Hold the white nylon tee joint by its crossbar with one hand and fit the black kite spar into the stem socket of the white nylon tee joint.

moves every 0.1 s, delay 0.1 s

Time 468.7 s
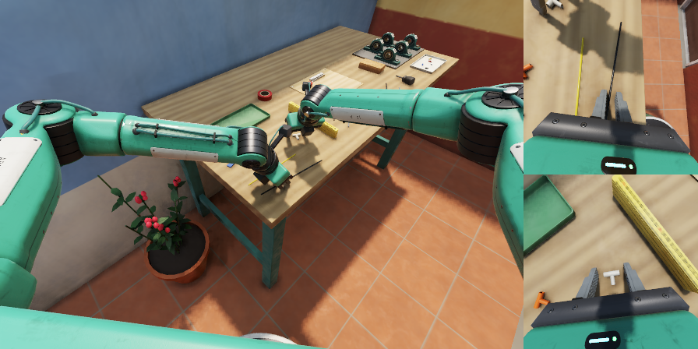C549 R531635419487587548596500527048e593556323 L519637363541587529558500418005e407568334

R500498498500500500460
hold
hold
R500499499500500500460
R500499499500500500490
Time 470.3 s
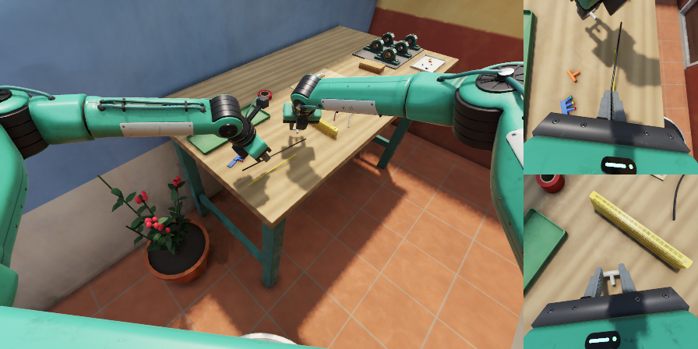C549 R532629419503587549600500494030e588549324 L503625377542586529557500418003e396560330

R502495499500517500500 L471499526
R502496499500517500500 L480499518
R502496499500518500500 L488499510
R501495498500518500500 L495499504501500500500
R501495498500517500500 Le500498500
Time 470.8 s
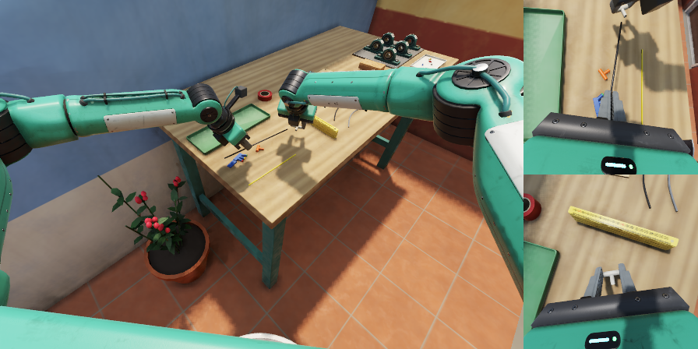C549 R533626419520587545591500459030e578548325 L491625388542586529557500418003e389562326

R502495498500518500500
R502495498500518500500
R501496498500517500500
R501495498500517500500
R501495497500517500500
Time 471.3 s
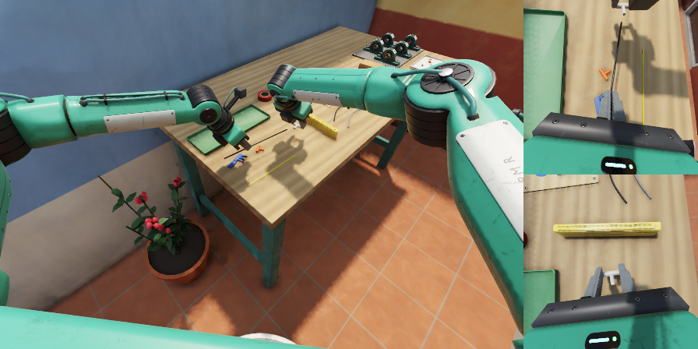C549 R533625419532587537575500434030e570549326 L491626388542586529557500418003e389561326

R502495497500517500500
R501496498500513500500
R501497498500508500500
R501498498500504500500
hold
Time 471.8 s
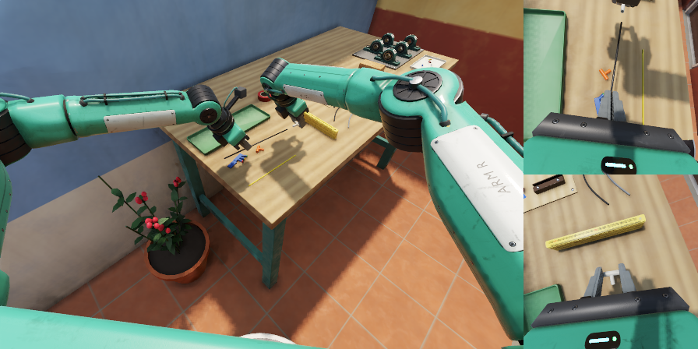C549 R534624418540587528557500418030e562552327 L491626388542586529557500418003e389561326

hold
L500499499
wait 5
R502499498
hold
hold
hold
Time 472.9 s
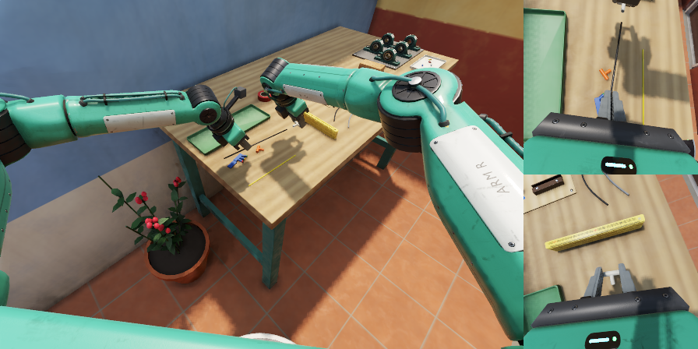C549 R534624418540587527557500418030e562552327 L491626388542586529557500418003e389561326

L504500503500500499500
L506502506
L507501506501501499500
L508499505
L507499503
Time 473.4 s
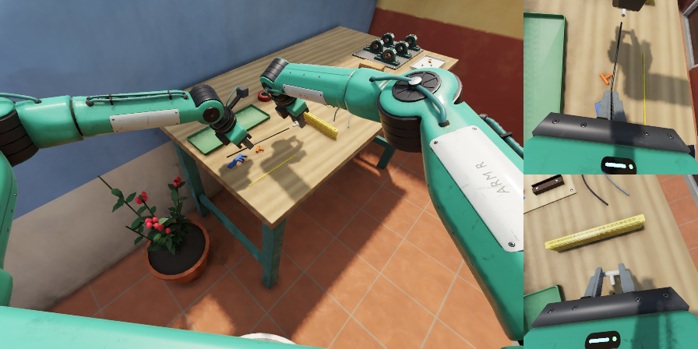C549 R534624418540588527557500418030e562552327 L493627391544585530556500417003e390562327

L506499503
L504499501
hold
hold
hold
hold
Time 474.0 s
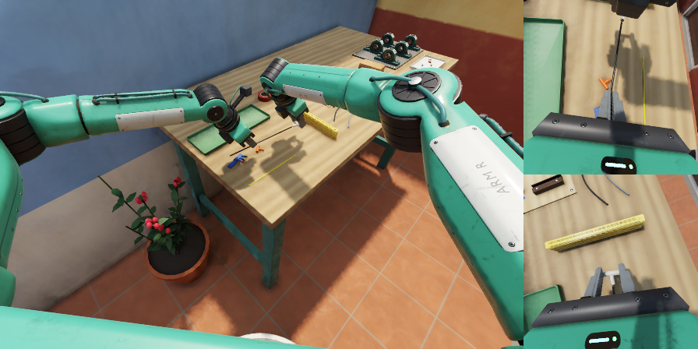C549 R534624418540587527557500418030e562552327 L495627392544585530556500417003e393563328

R501499499 L502499500
L503499501
L504498500
R501499499 L503498500
L503499501
hold
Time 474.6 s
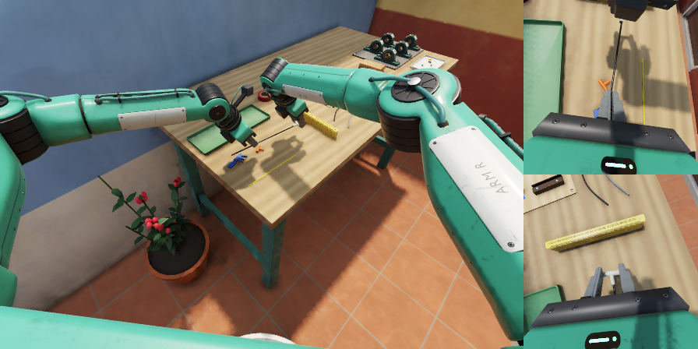C549 R534624418540588527557500418030e561553327 L496627393544585530556500417003e394563329

L502499500
hold
hold
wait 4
L502498498
hold
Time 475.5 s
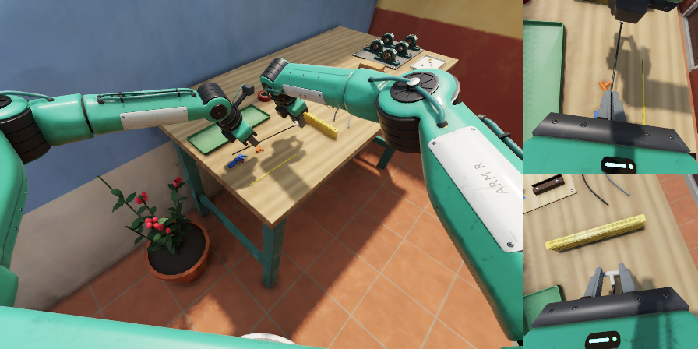C549 R534624418540588527557500418030e561553327 L497627393544585530556500417003e394563329

hold
L501499499
hold
L503499500
L505499502
L507499503
L507499503
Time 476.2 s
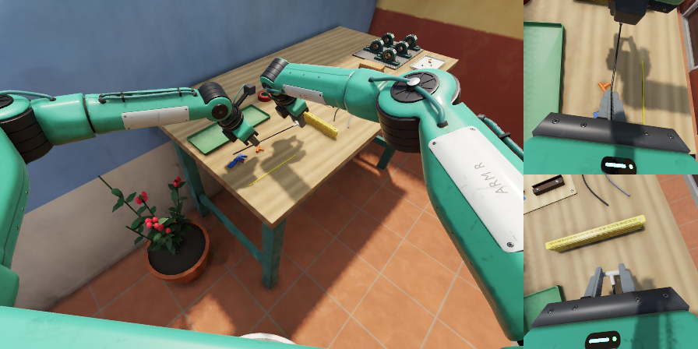C549 R534624419540587528557500418030e561553327 L498627394544585530556500417003e395563330

L506498502
L507498503
L508498503
L508499503
hold
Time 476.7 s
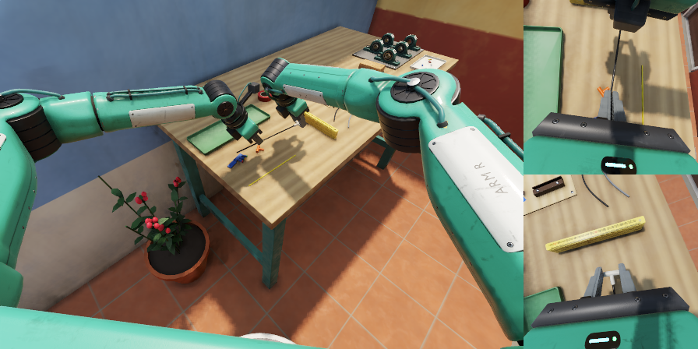C549 R535624419541587528557500418030e561553327 L500627396543585529556500417003e399563331

hold
hold
L502498499
L500498498
L499498498
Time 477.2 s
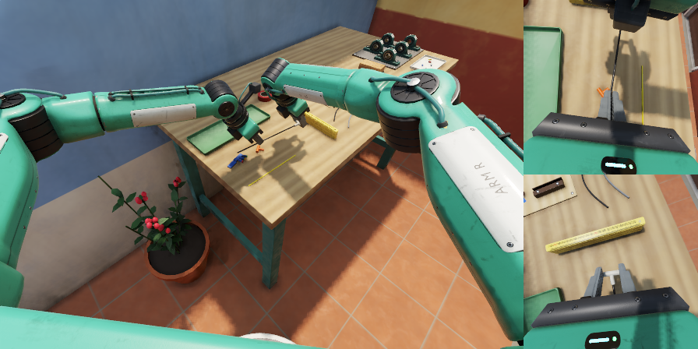C549 R535624419541587528557500418030e561553327 L500627395543585529556500417003e399563331

L499498498
L499498497
L499499497
hold
hold
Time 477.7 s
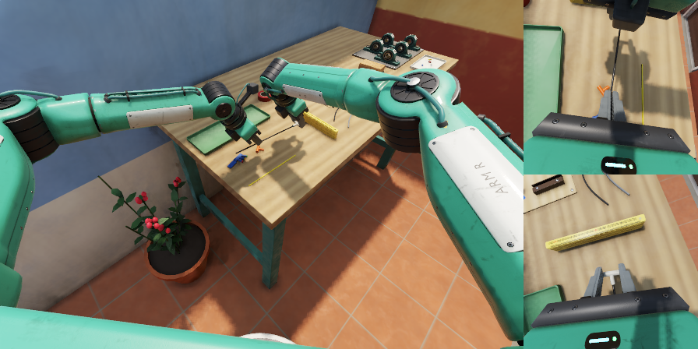C549 R533624418540588527557500418030e561553327 L499627395544585530556500417003e397563330

hold
L500499499500500500523
hold
hold
hold
L501495498500500500519e503495502
